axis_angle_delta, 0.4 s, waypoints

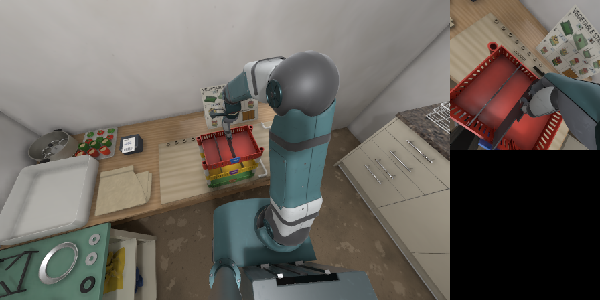R 448 121 333, -59 -10 -80, 79 13 -60, 0, tips 20 56 114, 20 42 64, 5 42 112. Base. Head -4 58. Camera 8 169 935, 53 -3 -84, -6 -100 0

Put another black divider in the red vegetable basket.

position: 0.0 0.2 -1.9; rotation: -0.26 -0.96 -0.09 0.3; thumb: -0.9 0.2 -0.2; index: 0.0 -0.1 0.1; middle: 0.0 0.0 0.0
base: 0.0 0.0 0.0
